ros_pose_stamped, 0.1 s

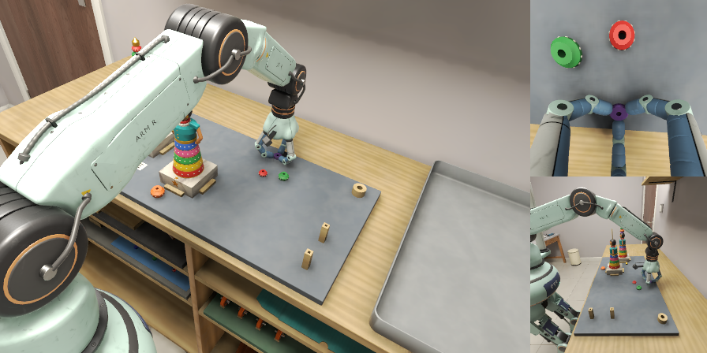R 640 5 17, 1 0 -100, 41 91 1, 21, tips 0 -18 133, 17 9 133, -16 9 133. Base. Camera -107 -354 678, 66 35 -67, 52 -85 7
pose: {position: {x: 0.6402, y: 0.0050, z: 0.0174}, orientation: {x: 0.212, y: 0.977, z: 0.002, w: 0.004}}
gripper: {position: 0.0212}
thumb: {thumb_x: 0.0000, thumb_y: -0.0181, thumb_z: 0.1325}
index: {index_x: 0.0165, index_y: 0.0094, index_z: 0.1325}
middle: {middle_x: -0.0163, middle_y: 0.0094, middle_z: 0.1327}
base: {forward: 0.0000, left: 0.0000, turn_left: 0.000}

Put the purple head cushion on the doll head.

pose: {position: {x: 0.6399, y: 0.0050, z: 0.0140}, orientation: {x: 0.212, y: 0.977, z: 0.002, w: 0.002}}
gripper: {position: 0.0052}
thumb: {thumb_x: 0.0000, thumb_y: -0.0136, thumb_z: 0.1294}
index: {index_x: 0.0086, index_y: 0.0049, index_z: 0.1270}
middle: {middle_x: -0.0083, middle_y: 0.0044, middle_z: 0.1272}
base: {forward: -0.0002, left: 0.0002, turn_left: 0.000}
